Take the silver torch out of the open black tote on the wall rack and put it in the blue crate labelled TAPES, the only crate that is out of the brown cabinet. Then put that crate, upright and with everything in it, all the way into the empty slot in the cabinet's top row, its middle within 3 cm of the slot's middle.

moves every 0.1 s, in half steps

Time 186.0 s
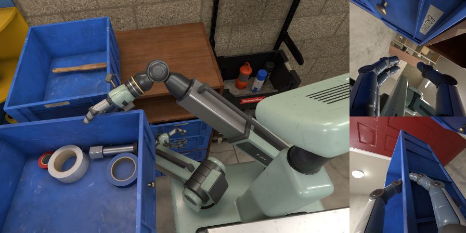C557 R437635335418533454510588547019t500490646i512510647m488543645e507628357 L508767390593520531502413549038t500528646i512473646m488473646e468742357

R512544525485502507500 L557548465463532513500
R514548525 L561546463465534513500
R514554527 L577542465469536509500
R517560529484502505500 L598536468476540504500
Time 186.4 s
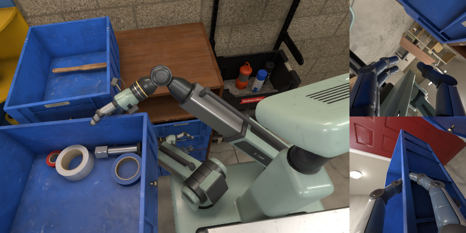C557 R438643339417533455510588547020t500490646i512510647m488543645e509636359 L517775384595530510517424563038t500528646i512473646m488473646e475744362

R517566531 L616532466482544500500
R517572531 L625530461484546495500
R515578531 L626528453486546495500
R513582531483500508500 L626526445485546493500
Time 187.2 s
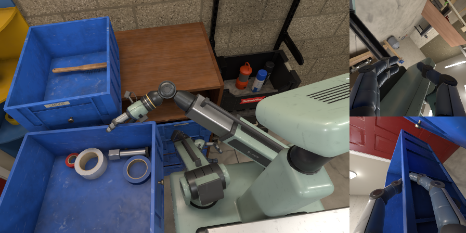C557 R441671348417533455509588547020t500490646i512510647m488543645e513660366 L553783368588523459545433559038t500528646i512473646m488473646e505754374

R508592517485494507500 L570506452496534498500
R507594513485492507500 L555500463498528500500
R505594512485492509500 L538498477500520500500
R505594512485490509500
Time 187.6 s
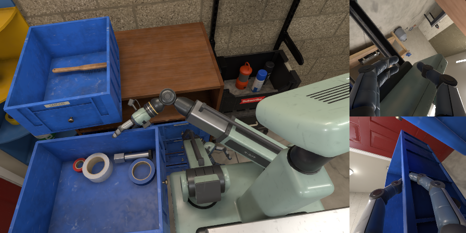C557 R441687351418532452507588548020t500490646i512510648m488543645e513674370 L563784360580522444554434552038t500528646i512473646m488473646e516755375

R509592515485494511500
R514586521483498513500
R522568528483506513500
R529546538483514511500
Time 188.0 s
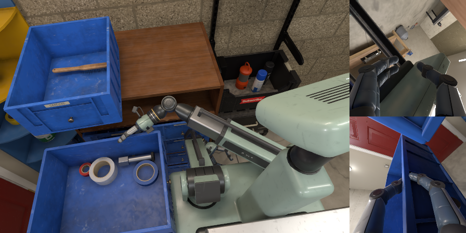C557 R442702354418530451503588548019t500490646i512510648m488543645e514688372 L563784360579522443555434550038t500528646i512473646m488473646e518755375

R534524541485520509500 L502498500
R534510541485522507500
R533502539484520505500
R533500537484518505500
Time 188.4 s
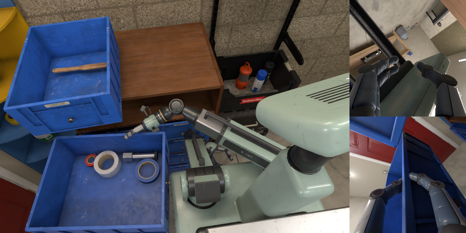C557 R446707360413528459506588548020t500490646i512510648m488543645e522692373 L563784360579522443555434550038t500528646i512473646m488473646e518755375

R533498535485516507500
R531496533485516507500
R529494530485514507500
R526492526485512507500
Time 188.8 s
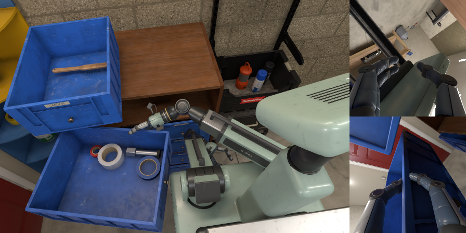C557 R450708367409528469511588546020t500490646i512510648m488543645e528693372 L563784360579522443555434550038t500528646i512473646m488473646e518755375

R524492522487510507500
R522492520487508507500
R519492516487506509500
R517492515487504509500
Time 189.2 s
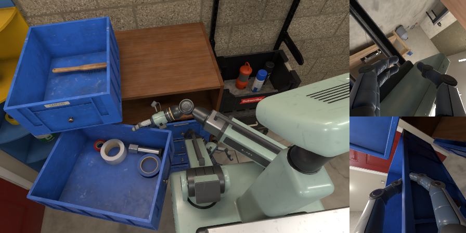C557 R453708370407528475514588545020t500490646i512511648m488543645e531693372 L563784360579522443555434550038t500528646i512473646m488473646e518755375

R513492511487502509500
hold
hold
hold
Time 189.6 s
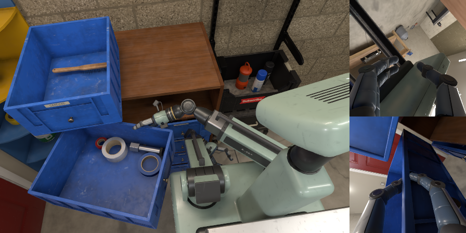C557 R454708372407528477515588545020t500490646i512511648m488543645e532694372 L563784360579522443555434550038t500528646i512473646m488473646e518755375

hold
R506490497489498509500
R506490497489498511500
R506490496489500513500
R504492496489500513500
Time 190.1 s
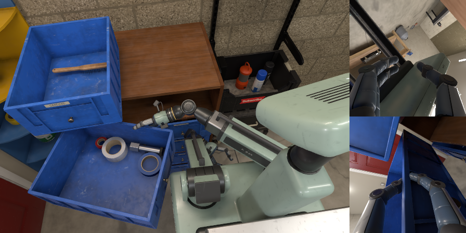C557 R455708372406527478514588546020t500490646i512511648m488543645e533694372 L563784360579522443555434550038t500528646i512473646m488473646e518755375

R500492498489502513500
R496490502489502513500
R491488509489504511500
R485486515489506511500
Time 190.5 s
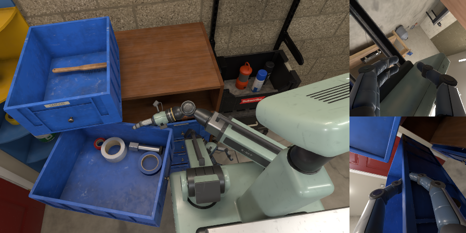C557 R453708372405526481514587547019t500491645i512510648m488543645e533694371 L563784360579522443555434550038t500528646i512473646m488473646e518755375

R486488519489508509500
R490488523489508509500
R496490520487508509500
R500490518487510511500
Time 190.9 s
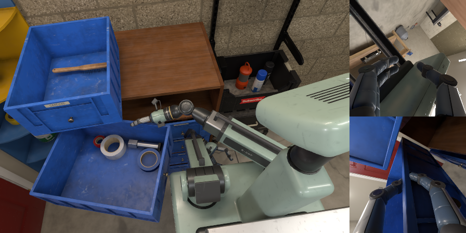C557 R451707376405526485517587547019t500491645i512511648m488544645e531694372 L563784360579522443555434550038t500528646i512473646m488473646e518755375

R503490514
R505492510487506511500
R507490507487506511500
R506490505
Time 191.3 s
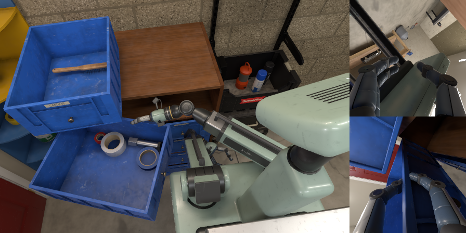C557 R451707378404526489518587547019t500491645i512511648m488544645e531694371 L563784360579522443555434550038t500528646i512473646m488473646e518755375

hold
R504490502487502513500
hold
hold
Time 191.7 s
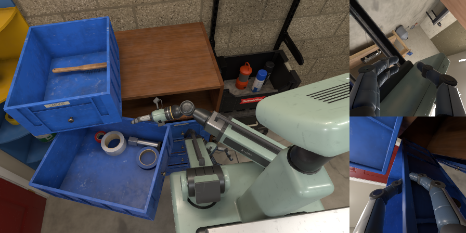C557 R452707379404525490518587547019t500491645i512511648m488544645e532694371 L563784360579522443555434550038t500528646i512473646m488473646e518755375

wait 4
R502490496
hold
hold
R504488498487500513500
R508488499487500515500
R510486499
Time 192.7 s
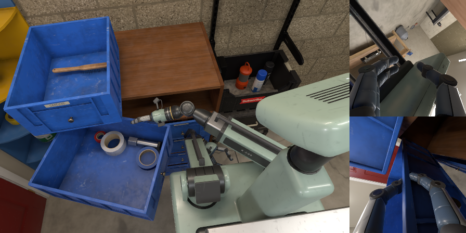C557 R452707378403524490517587547019t500491645i512511648m488544645e532695371 L563784360579522443555434550038t500528646i512473646m488473646e518755375

R510486499485500517500
R508486501485502515500
R506488503485504515500
R503488506487508513500
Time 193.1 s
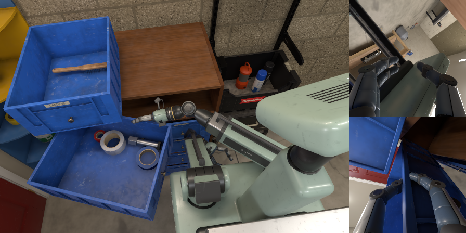C557 R453707379403522491516587546019t500491645i512511648m488544645e533695371 L563784360579522443555434550038t500528646i512473646m488473646e518755375

R503490510487510513500
R503490512487510513500
R505490514487512513500
R510490517487512511500
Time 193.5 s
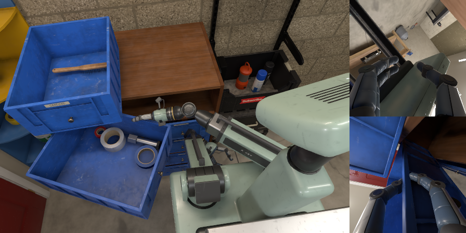C557 R453707381402521497517588545020t500491645i512511648m488544645e534696370 L563784360579522443555434550038t500528646i512473646m488473646e518755375

R516492521489512511500
R518492525489512513500
R520492526491510513500
R520492526491510513500
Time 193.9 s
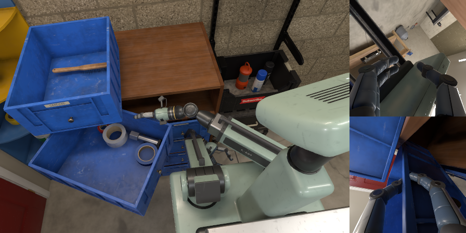C557 R455707385402521503520587544020t500491645i512511648m488544645e536696370 L563784360579522443555434550038t500528646i512473646m488473646e518755375

R522492524491510513500
R522494522491508513500
R522494518491508515500
R519494516491506515500
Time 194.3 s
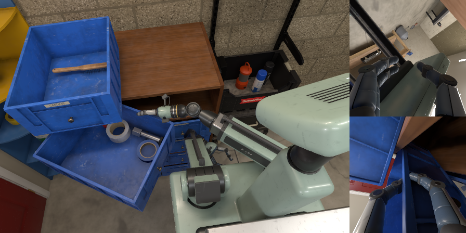C557 R458707390403521508523587544020t500491645i512511648m488544645e538697370 L563784360579522443555434550038t500528646i512473646m488473646e518755375

R519492514491506515500
R517492513
R515492511491504515500
R511490507
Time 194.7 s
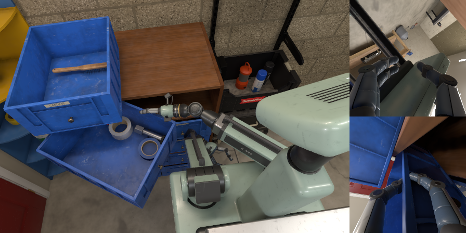C557 R460708392403520511523587544020t500491645i512511648m488544645e540697371 L563784360579522443555434550038t500528646i512473646m488473646e518755375

hold
hold
hold
hold
R502490496491498515500
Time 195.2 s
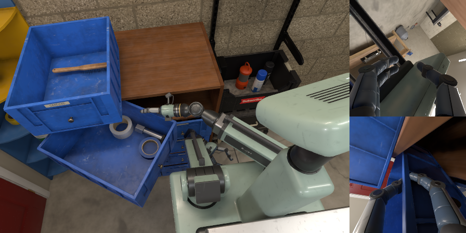C557 R461708393403520512524586544020t500491645i512511648m488544645e541698371 L563784360579522443555434550038t500528646i512473646m488473646e518755375

hold
R501492494493500513500
R501494492493500513500
R501494490495500512500
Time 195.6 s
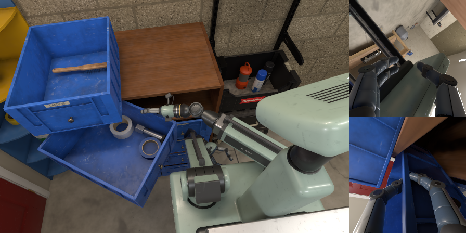C557 R461709393403520513524586546020t500491645i512511648m488544645e541698370 L563784360579522443555434550038t500528646i512473646m488473646e518755375

R501496490495500512500
R501496490497498510500
R501496490497498510500
R503496488497500508500
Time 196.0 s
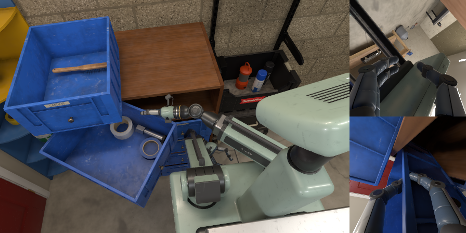C557 R461710392403521513525584548020t500491645i512511648m488544645e541698369 L563784360579522443555434550038t500528646i512473646m488473646e518755375

R503496488499500508500
R503496488499500508500
R503498490499500506500
R503498490499500506500
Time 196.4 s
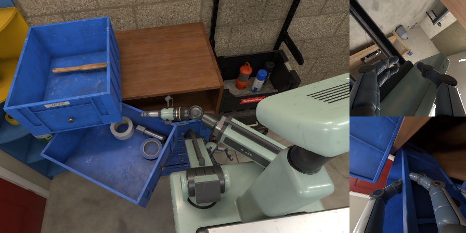C557 R461711390403522514526581552019t500491645i512511648m488543645e541699368 L564784360579522443555434550038t500528646i512473646m488473646e518755375

R503496490498500504500
R501496490498500504500
R501496492498500504500
R499496492496500504500
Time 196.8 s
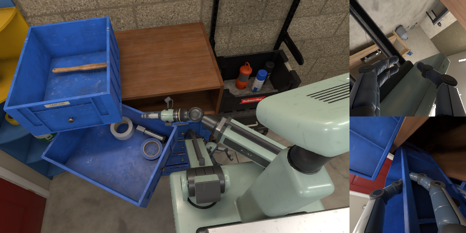C557 R461711389404523515527579555018t500492645i512511648m488543646e541699366 L564784360579522443555434550038t500528646i512473646m488473646e518755375

R501496494496500502500
hold
R502494496
R502494496494500504500
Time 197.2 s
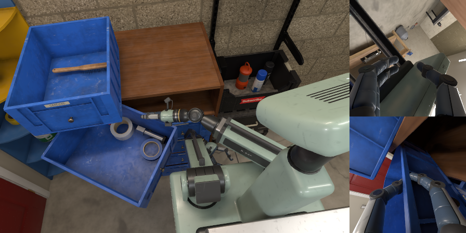C557 R461712388404524515528578555018t500492644i512511648m488543646e540699366 L564784360579522443555434550038t500528646i512473646m488473646e518755375

hold
Rt500521487 L502498500
R502492498494500504500
hold
hold
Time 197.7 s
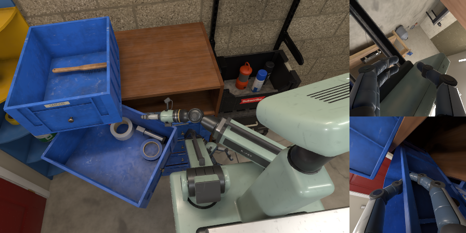C557 R461712388404524515529578555017t500492644i512511648m488543646e540698365 L564784360579522443555434550038t500528646i512473646m488473646e518755375

hold
R500498500503500492500t500517490i500482491m500474496
Rt500506498i500493498m500491500
Rt500499500i500501500m500501500
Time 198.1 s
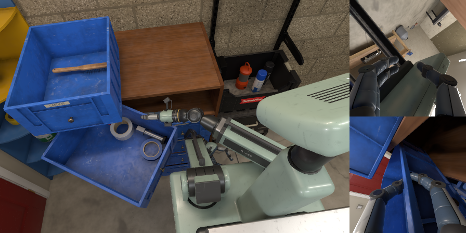C557 R460712388405527516532576557018t500493644i512513648m488542647e540697365 L564784360579522443555434550038t500528646i512473646m488473646e518755375

Rt500496501i500502500m500504500
Rt500493500i500503499m500505500
Rt500474501i500521498m500516500
Rt500464501i500535496m500530499
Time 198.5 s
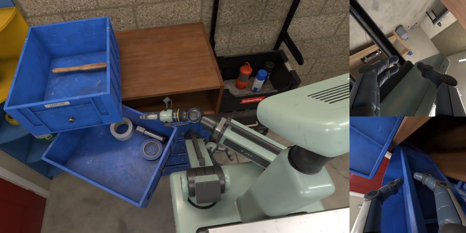C557 R460711388405527516531576557048t500476645i512526648m488555647e539697365 L564784360579522443555434550038t500528646i512473646m488473646e518755375

Rt500469500i500531497m500521499
Ri500516499m500506499
Ri500503500m500493500
Rt500498500i500499501m500491500
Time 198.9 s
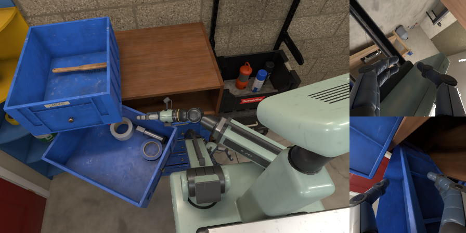C557 R460712388405527516531576557087t500452645i512548646m488565647e540697365 L564784360579522443555434550038t500528646i512473646m488473646e518755375

Rm500491500
Rm500491500
Rm500491500
Rm500490500
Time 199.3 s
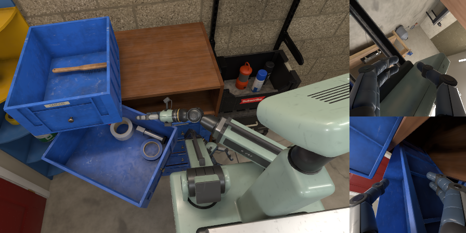C557 R460712388405527516532576557082t500452645i512547647m488554647e540697365 L564784360579522443555434550038t500528646i512473646m488473646e518755375

Rm500492500
hold
Rm500497500
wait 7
R504498506504500498500
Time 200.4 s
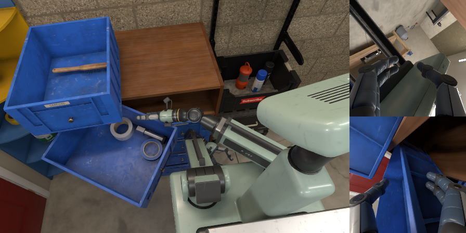C557 R460712388405527516532576557079t500452645i512547647m488547647e540697365 L564784360579522443555434550038t500528646i512473646m488473646e518755375

R509498511505502494500
R511498515507502491500
R510498517507502491500
R507498513
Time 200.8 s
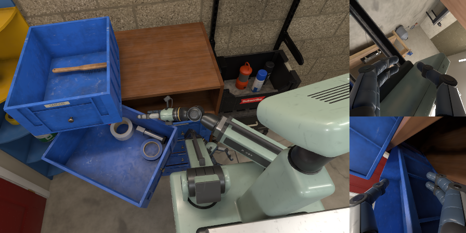C557 R462712390406531518535573559079t500452645i512547647m488547647e540696366 L564784360579522443555434550038t500528646i512473646m488473646e518755375

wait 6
R500500502
hold
hold
R500500502
hold
hold
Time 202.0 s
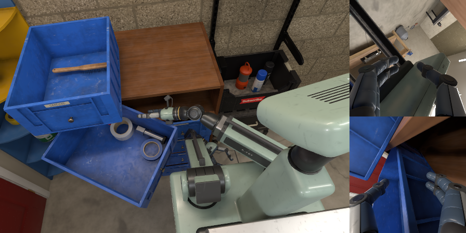C557 R462712391407531518536572560079t500452645i512547647m488547647e540695367 L564784360579522443555434550038t500528646i512473646m488473646e518755375

R500498502
L500502500
Re498500502 L500506500e500508500
L500512500
Re498502502 L500516500e500518500
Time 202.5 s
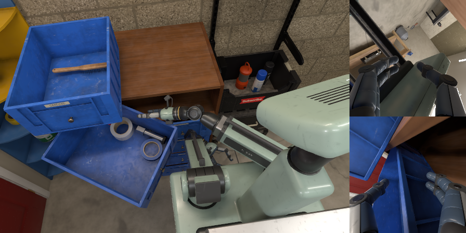C557 R462712391407531518536572560079t500452645i512547647m488547647e540696367 L564785360579522443555434550038t500528646i512473646m488473646e518756375

Re500504500 L502520502e500522500
R500498500e500506500 L502524502e500526500
Re500506500 L502528502e500530500
Re498506502 L500532500e500534500
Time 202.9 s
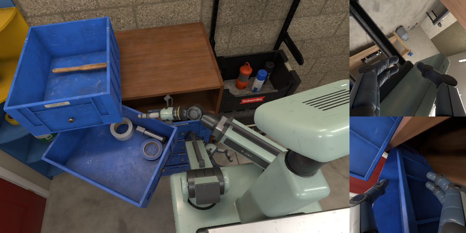C557 R462712391407531518536572560079t500452645i512547647m488547647e540696367 L564789360579522443555434550038t500528646i512473646m488473646e518760375

Re498506502 L500536500e498538500
Re498508502 L500542500e500544500
Re498508502 L500544500e498546500
Re498510502 L500548500e500550500
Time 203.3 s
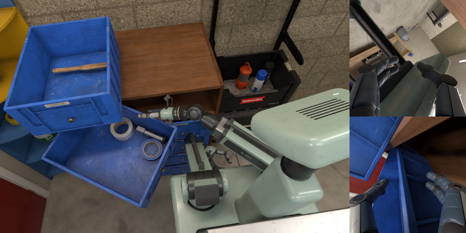C557 R462712391407531518536572560079t500452645i512547647m488547647e539698367 L564796360579522443555434550038t500528646i512473646m488473646e518766375

Re498510502 L500552500e498552500
Re498510502 L500554502e498554502
Re498508502 L500556502e498556502
Re498508502 L500552500e500554500
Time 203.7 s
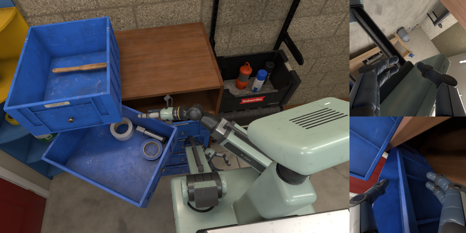C557 R462712391407531518536572560079t500452645i512547647m488547647e539699367 L564804360579522443555434550038t500528646i512473646m488473646e517775375

Re496508504 L502552500e500554500
Re498510502 L502550500e500550500
Re498508502 L502548500e500548500
Re498508502 L500538500e498540500
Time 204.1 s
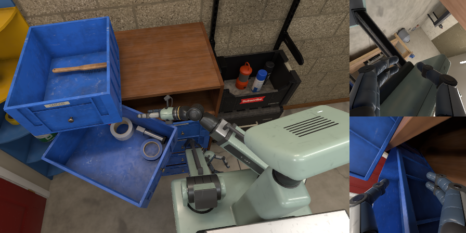C557 R462712391407531518536572560079t500452645i512547647m488547647e539701367 L564813360579522443555434550038t500528646i512473646m488473646e518783375

Re498508504 L500542500e498544500
Re496508504 L500544500e498548500
Re498508504 L500552500e498554500
Re496508502 L500552502e498554500
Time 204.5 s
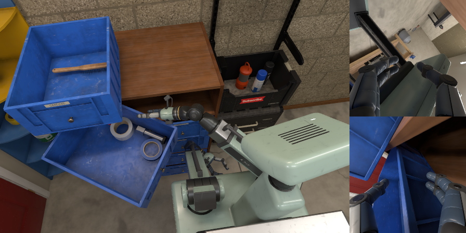C557 R462712391407531518536572560079t500452645i512547647m488547647e538702368 L564820360579522443555434550038t500528646i512473646m488473646e518790375

L500544502
hold
hold
hold
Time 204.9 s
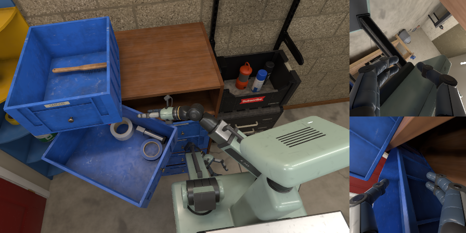C557 R462712391407531518536572560079t500452645i512547647m488547647e538703368 L564824360579522443555434551038t500528646i512473646m488473646e517795376

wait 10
L500500500
Re500500500 L500504500e500506500
R500496500e498500500 L500512500e500514500
Re498502500 L500520500e502522500
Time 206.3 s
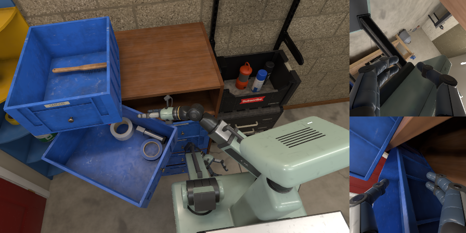C557 R462712391407531518536572560079t500452645i512547647m488547647e538703368 L564825360579522443555434550038t500528646i512473646m488473646e517796376

Re498504502 L500528502e500530500
Re498506502 L500536500e502536502
Re498506502 L502542500e502544500
R502498502e496508502 L502550500e500550500
